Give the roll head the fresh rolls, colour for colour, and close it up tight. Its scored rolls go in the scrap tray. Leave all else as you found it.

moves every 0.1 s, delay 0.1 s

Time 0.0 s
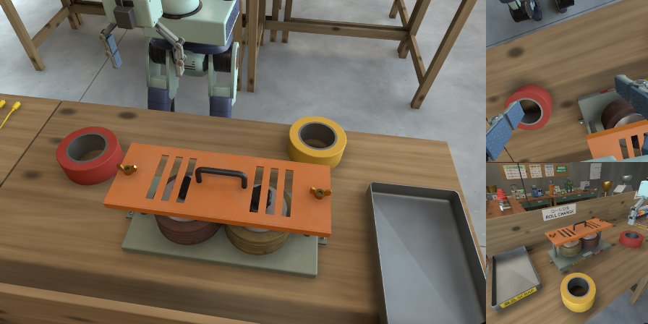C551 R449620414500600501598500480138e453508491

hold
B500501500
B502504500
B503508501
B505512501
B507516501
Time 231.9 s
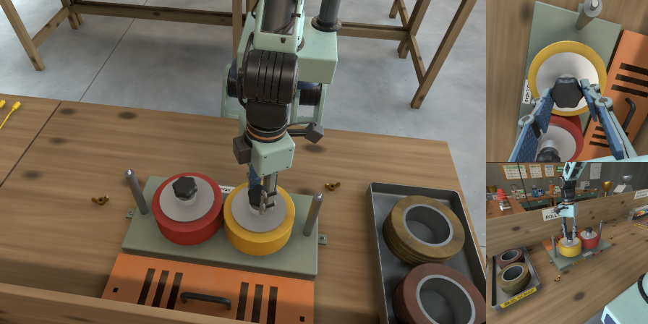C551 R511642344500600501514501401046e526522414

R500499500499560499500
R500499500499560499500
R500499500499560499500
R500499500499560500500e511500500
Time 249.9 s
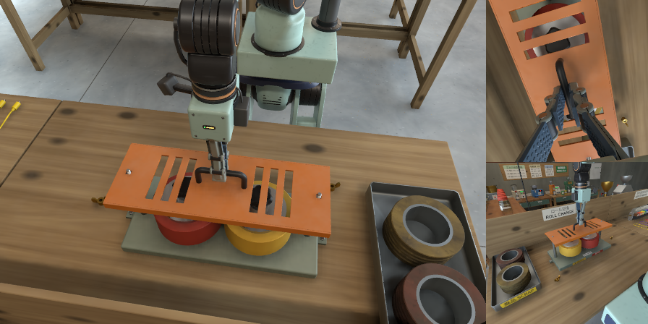C551 R492626347500600499515501599011e503518426

hold
hold
hold
hold
hold
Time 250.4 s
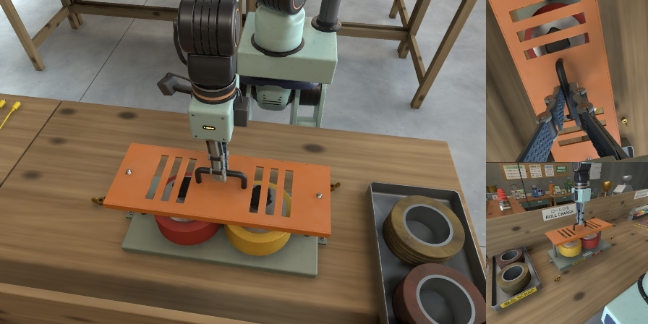C551 R492626347500600500515500599011e503519426

R501500501500500500523
hold
hold
hold
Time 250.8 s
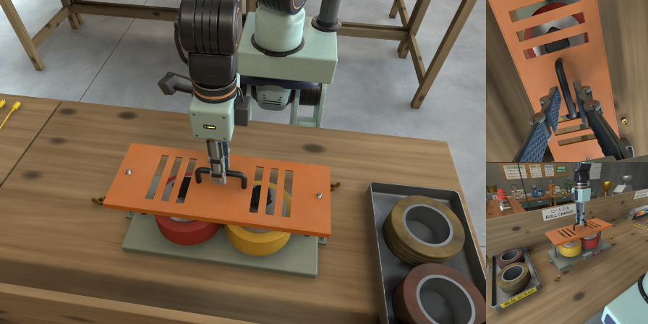C551 R492626347500600500515500599034e503518426

hold
hold
R500495500500499500500
R502484501500497500500
R508477504500495500518
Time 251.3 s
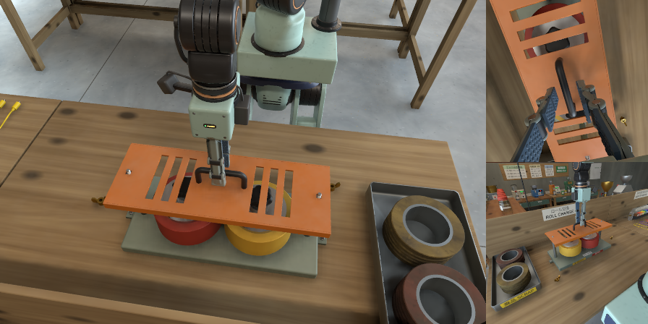C551 R492623347500600500513500599034e503518428

R517480507500491500500
R529489512500485500500
R541499517500479501500
R551505521500473501500
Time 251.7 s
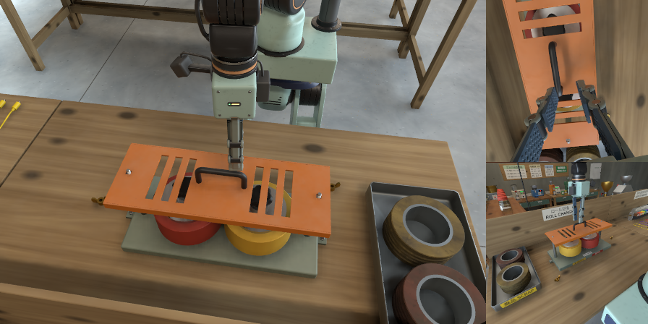C551 R504618352500600499491501600034e509513434

R554509522501469500500
R555511522501467500500
R556512523500464500500
R555515523500463499500
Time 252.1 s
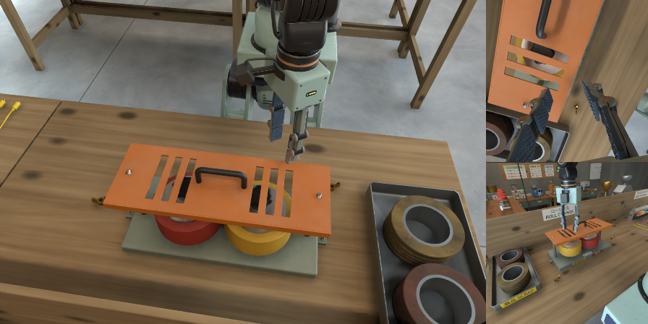C551 R528622362499600499444500583052e516511439

R551521522501463499500
R548529519501463500500
R543537517500465500500
R537544515500466499500
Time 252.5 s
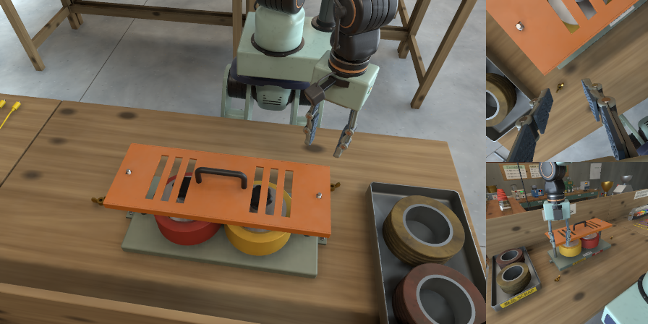C551 R549634370499600500409499542052e518512434

R529551512500467499500
R520552508500471499500
R513549505500477499500
R506541503499484499500
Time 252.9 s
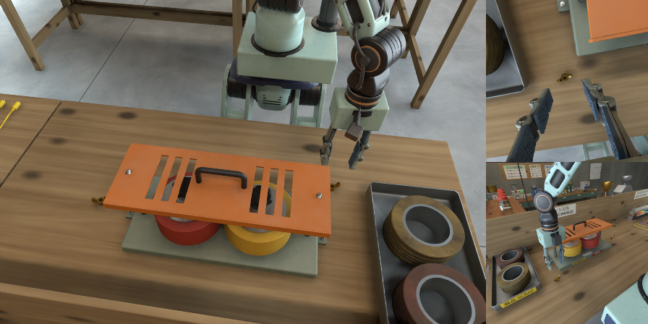C551 R559656374500600500400500499052e518521416

R502531501499490500500
R501519500500494500500
R500508500
R499501500
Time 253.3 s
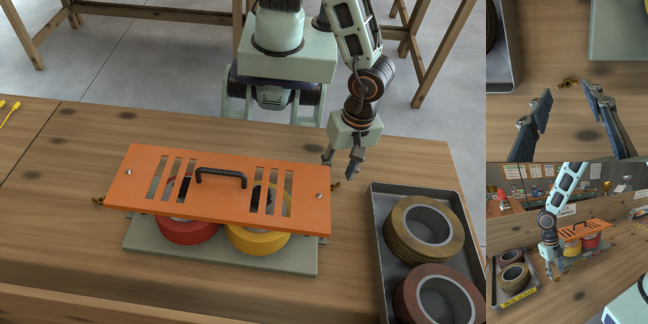C551 R560666375500600500401500488052e519526409

hold
hold
R500510500
R500520501
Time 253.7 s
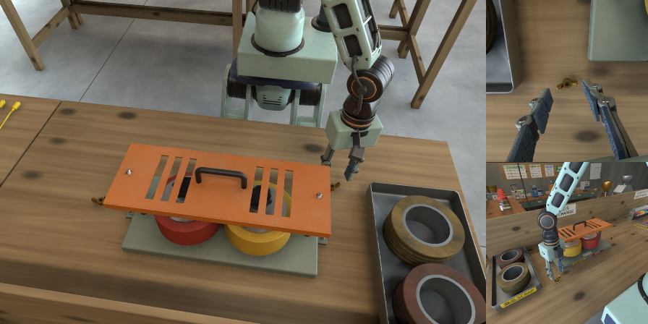C551 R559667375500600500401500488052e519527408

R500521500
R500516500499500500500
R499509500
hold
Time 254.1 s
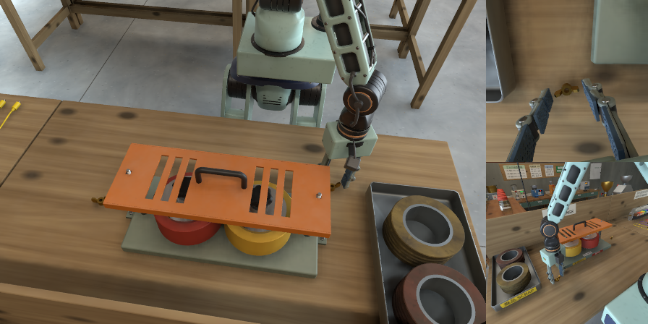C551 R560674375500600500401500488052e522530404

hold
R500499500500500500476
hold
hold
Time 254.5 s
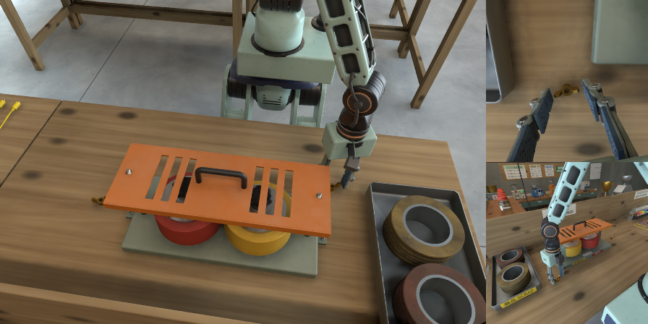C551 R559674375500600500401500488042e522530404

hold
hold
hold
hold
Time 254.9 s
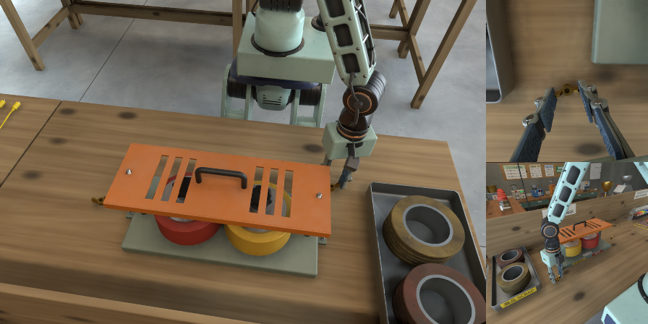C551 R559674375500600500401500488038e522530404

hold
R500490500
R500478500
R499463499500498500500
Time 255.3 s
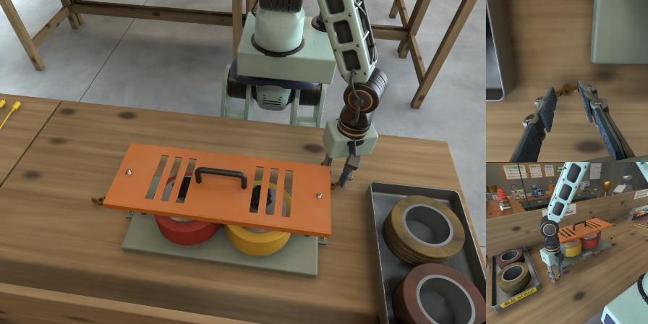C551 R559670375500600499401500488038e520528407

R498452498500497500500
R497445496501496500500
R495442493501495500500
R492442488501494500500
